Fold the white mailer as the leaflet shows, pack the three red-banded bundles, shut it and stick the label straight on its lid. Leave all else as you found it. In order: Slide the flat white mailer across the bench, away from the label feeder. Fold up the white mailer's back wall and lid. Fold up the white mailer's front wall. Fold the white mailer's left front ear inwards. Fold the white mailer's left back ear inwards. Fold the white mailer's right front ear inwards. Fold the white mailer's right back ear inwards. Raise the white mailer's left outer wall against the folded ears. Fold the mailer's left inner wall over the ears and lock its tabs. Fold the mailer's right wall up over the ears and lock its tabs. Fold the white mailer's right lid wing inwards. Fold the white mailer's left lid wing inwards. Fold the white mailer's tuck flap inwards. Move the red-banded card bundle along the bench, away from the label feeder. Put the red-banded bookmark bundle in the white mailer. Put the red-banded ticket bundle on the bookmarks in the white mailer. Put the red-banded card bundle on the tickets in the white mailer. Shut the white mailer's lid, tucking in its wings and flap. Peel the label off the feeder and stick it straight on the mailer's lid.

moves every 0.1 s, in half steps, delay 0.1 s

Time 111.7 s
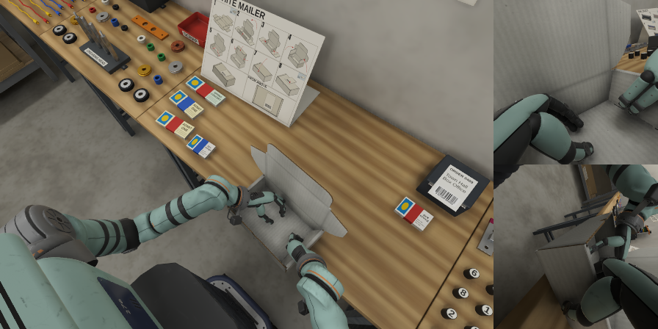C562 R520702288539588526435507576022t513530602i517565605m504563606e530677191 L503703312539582457418509444025t512479605i517443605m504440605e399693300

R508500494i500485497m500491497 Lm498501502
Rt502508498i500484497 Lt501500500
Rt502508498m500491498 Lm497502502
Rt502509497i500486497m500492498 Lm497503502
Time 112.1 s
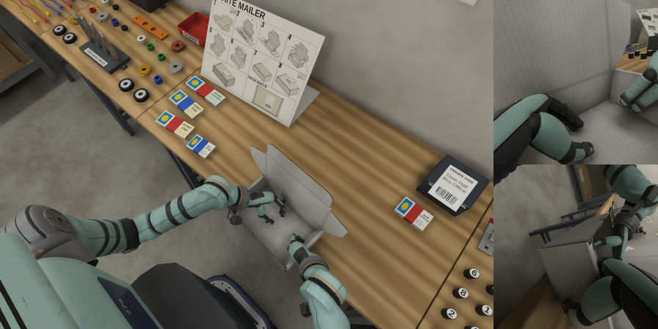C562 R521702287538588528435504576017t513532602i517562605m504561605e530677189 L503703312539582457418509444025t513479605i517443605m504440605e399693300

Rt502510496i500485496m500491497
Rt502511496i499485496m500491498 Lm497503502
R503498497t502512496i499485496m500491498 Lt499500500m498503502
Rt502512495i499486496m500492498 Lm498504502
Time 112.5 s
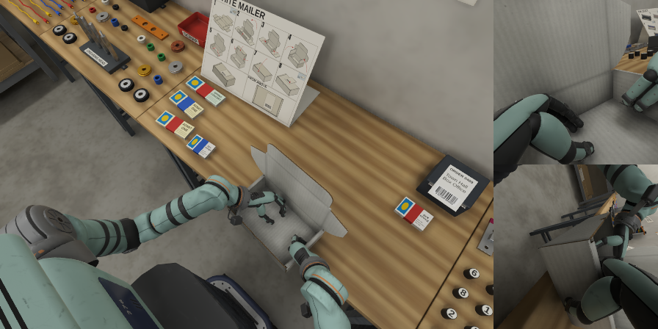C562 R522703287538588528435504576009t513535601i517557604m504557604e530677189 L503703312539582457418510444024t513479605i517443605m503441605e399693300

Rt502513494i500487496m500492497
Rt502509497i500491498m500494499
Lm498504501
Rt502510496i500490497m500494498
Rt502511496m500493498 Lm498505501
R500498503503500494500t502512495i499489496m500493497
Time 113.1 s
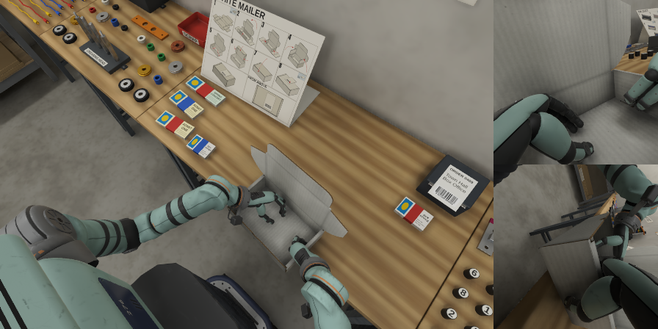C562 R522702287538588528435504576005t513536602i518553604m503554604e530677189 L503703312539582457418510444024t512479605i517443605m503441606e399693300

R500498506511500483500t502514494i499488496m501492497
R501498507516498476500t502517492i499487495
R501496510518498473500t502518491i500487495 Lm498506501
R501496513518498473500m500492496 Lm499506500
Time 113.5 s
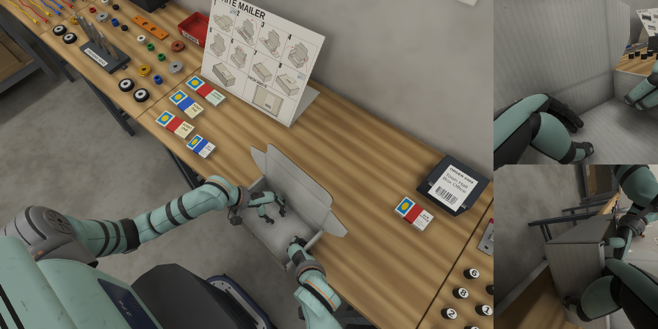C562 R522702288549580535435506576004t515535602i517552604m504552604e528679187 L503703312539582458418510444024t512479605i517443605m503441606e399693300

R501500513516498473500t500519491m500493497 Lm499507500
R500506511511498477500i499489496
R500512511t496520491m500496499 Lm499508499
R501516510501500493500t498521490i499489496
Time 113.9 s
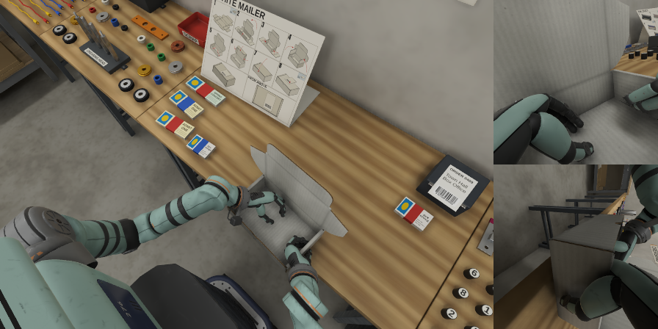C562 R522701289560568542436510576004t519533603i518550603m504549603e523682185 L503703312539582458418510444024t512479605i517443605m503441606e399693300

Rt498522489 Lm499509499
R504514510504498496500
Lm500510499
hold
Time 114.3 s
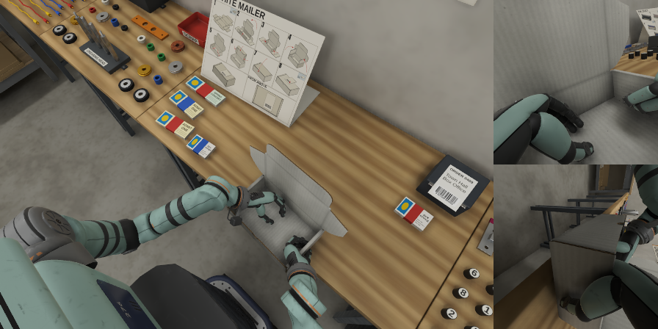C562 R522702289560569541436511576004t517532603i518548603m504549603e522683185 L503703312539582458418510444025t512479605i517443605m503440606e399693300

Rt498519492i500494498m500499500 Lm500511498
R506514511t498516494i500496499
R506518514t497514495i500497499m500501500
R507520513t498513495i499498499 Lm499511498
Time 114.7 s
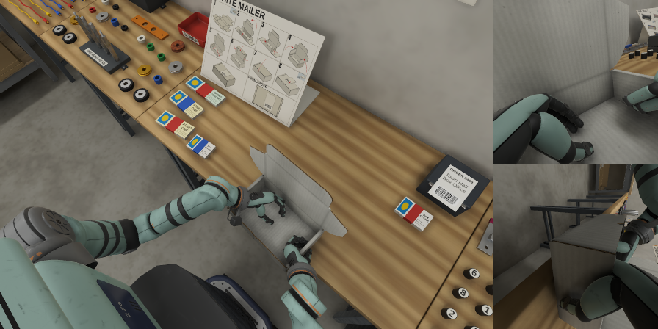C562 R522702289560569541436511576005t517531604i518548603m504549603e523683186 L503703311539582458418510444024t512479605i517443605m503442605e399693300

Rt498513495
R508518511t498512496i499500500m500501501 Lm499507500
Rt499511496 Lm500505500
R507518510m500501500 Lm500504501
Rt499510496i501500500
R507514510t499506498 L499516501m500503501
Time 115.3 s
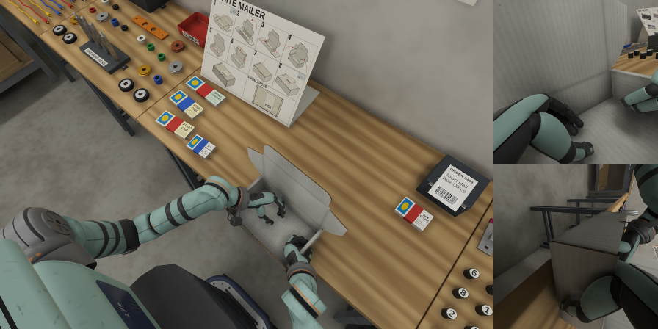C562 R522702289560569541436511576007t515530604i517549603m504550604e523683186 L503703311538582457418509444022t512479605i517443605m503446604e399693300

R510510510506496494500t500501500i499500500 Lm499502501
R511506508506494494500t500499500i499501500m500501501 Lm499501502
R511502508506494494500t500499500i499502500m500502501
R520498514504494496500t500499499i500503500m500503500 L499508501m499500502
